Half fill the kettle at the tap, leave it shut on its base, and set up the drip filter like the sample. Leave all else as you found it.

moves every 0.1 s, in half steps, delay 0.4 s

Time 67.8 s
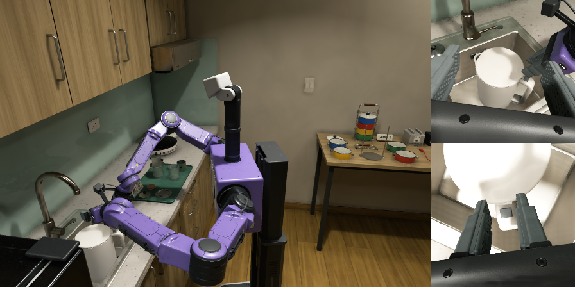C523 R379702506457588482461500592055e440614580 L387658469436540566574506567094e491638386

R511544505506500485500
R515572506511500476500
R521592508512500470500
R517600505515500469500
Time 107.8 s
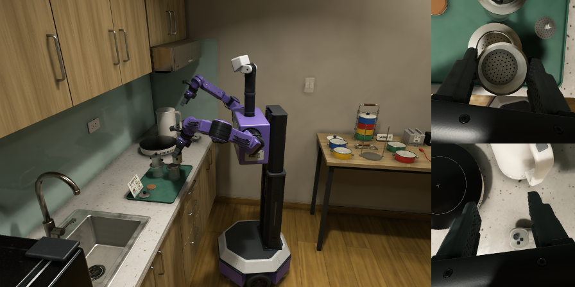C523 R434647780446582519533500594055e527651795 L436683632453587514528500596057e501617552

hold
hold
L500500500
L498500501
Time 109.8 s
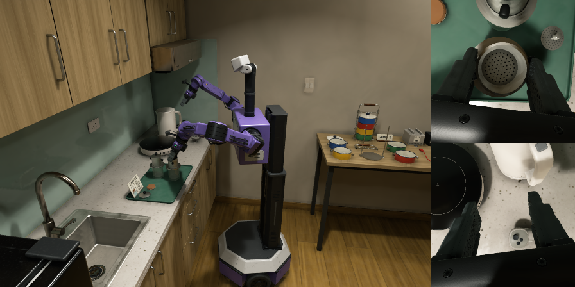C523 R434647780446582519533500594055e527651795 L429688634453587514528500596057e496619556

hold
hold
L500502500500500500510
L500502500500500500509
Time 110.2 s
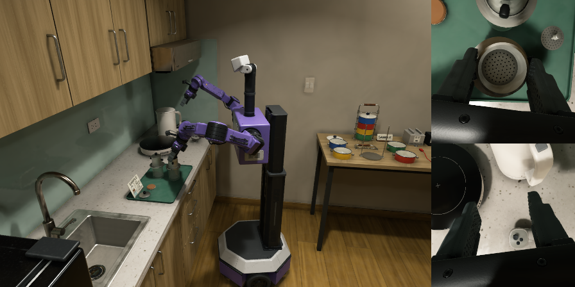C523 R434647780446582519533500594055e527651795 L429688634453587514528500596057e496619556

hold
L500482500
L500456500
L484436481499496502500
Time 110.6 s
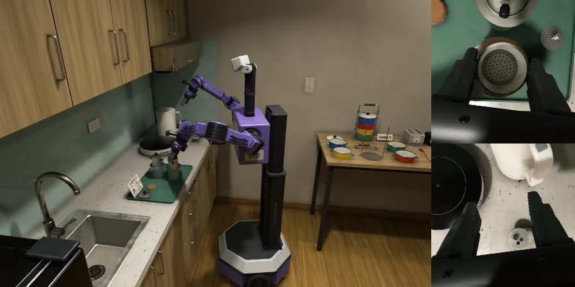C523 R434647780446582519533500594055e527651795 L429689634453587514528500596066e496619556

L462432457499490502500
L439456428499482502500
L420492406501476502500
R498500499 L417538401501476502500
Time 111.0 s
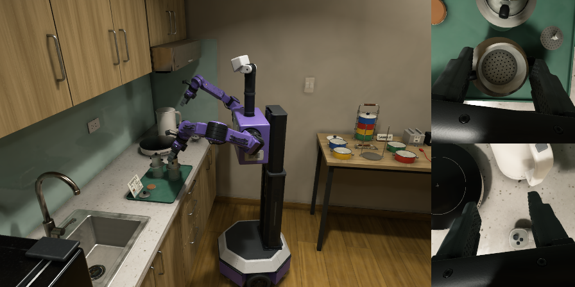C523 R434647780446582519533500594055e527651795 L429684633453587514528500596066e498617556

L423578409501478504500
L432604420501480504500
L442618431499482504500
L452614440499484504500
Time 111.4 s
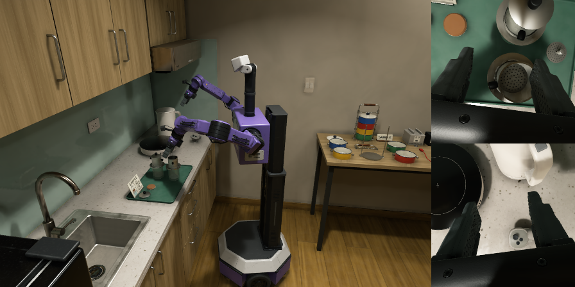C523 R434647780446582519533500594055e527651795 L419680622450586509518500598066e499618553

L459598452499488502500
L472570466499492502500
L484540481
hold
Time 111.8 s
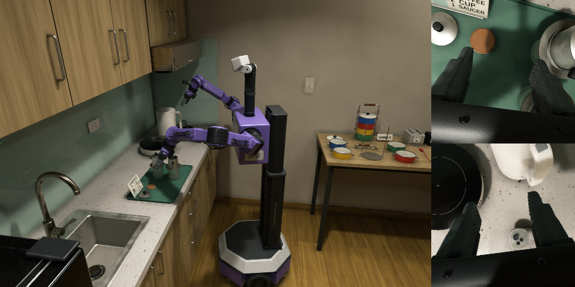C523 R434647780446582519533500594055e527651795 L409696610448586504508500600066e496626552

hold
hold
hold
hold
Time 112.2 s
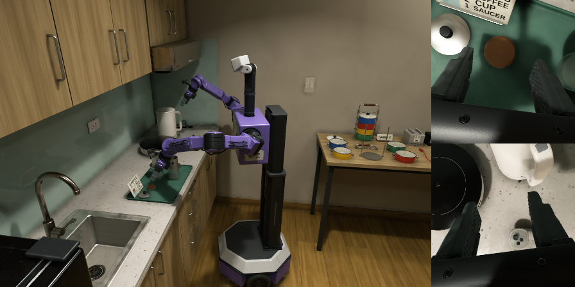C523 R434647780446582519533500594055e527651795 L406705606448585502505500600066e493629552

hold
hold
hold
L492516500500500500492
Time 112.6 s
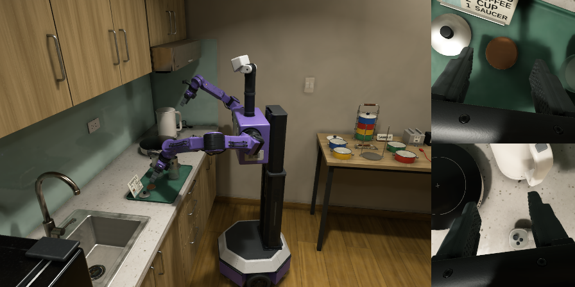C523 R434647780446582519533500594055e527651795 L406705606448585502505500600066e493630552

L481532501
L473548501
L470554502
L472550503
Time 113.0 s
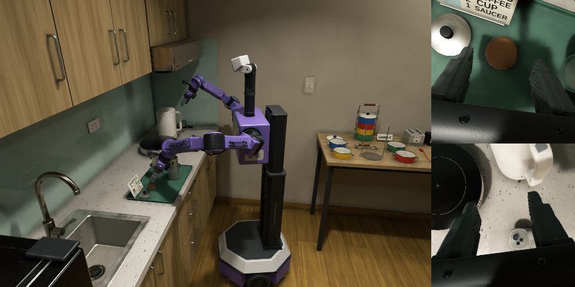C523 R434647780446582519533500594055e527651795 L406705606448585502505500600066e493630552

L479542503
L483534502
L485528500
L492522500
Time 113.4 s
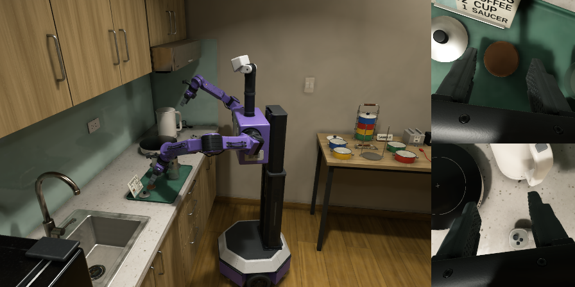C523 R434647780446582519533500594055e527651795 L401713606448585502505500600058e489633555

hold
hold
hold
hold
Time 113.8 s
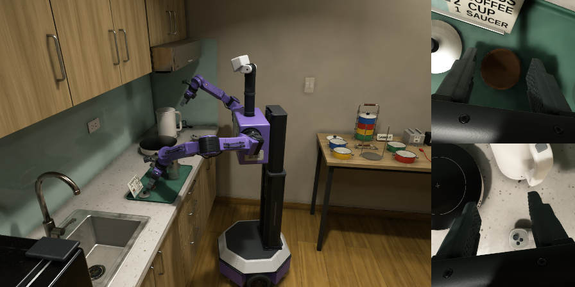C523 R434647780446582519533500594055e527651795 L399717607448585502505500600058e487636557

hold
hold
hold
hold
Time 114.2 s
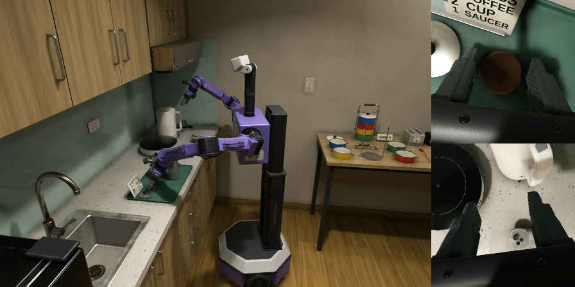C523 R434647780446582519533500594055e527651795 L399718607448585502505500600058e487636557

hold
hold
L500500500500500500497
L500500500500500500496
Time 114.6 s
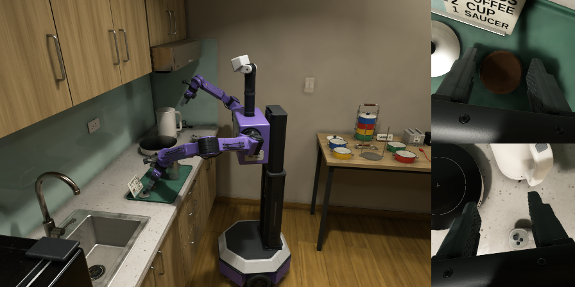C523 R434647780446582519533500594055e527651795 L399718607448585502505500600058e487636557

L500500500500500500497
hold
L500500500500500500497
hold
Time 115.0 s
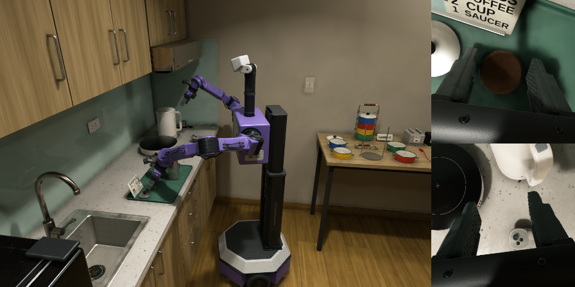C523 R434647780446582519533500594055e527651795 L399718607448585502505500600054e487636557

L500498500500500500497
hold
L500490500
L500470500500500500496
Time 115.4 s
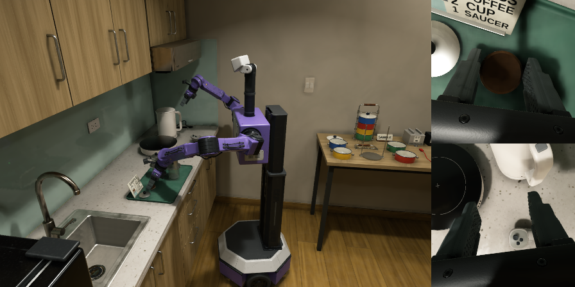C523 R434647780446582519533500594055e527651795 L399718607448585502505500600050e487636557

L505444503500500500508
L516418510
L528398520500502500500
L541388532500504500500
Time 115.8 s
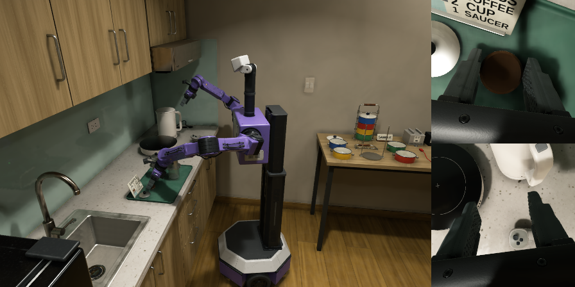C523 R434647780446582519533500594055e527651795 L399718607448585502505500600049e487636557

L552382539
L557382542500506500500
L562384546500506500500
L566388549500506500500
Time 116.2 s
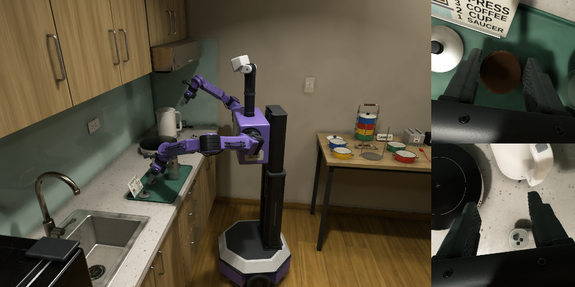C523 R434647780446582519533500594055e527651795 L401706608447585503505500600049e491629555

L574402555501506498500
L587426563501508498500
L597456569501510498500
L600484574500510500500
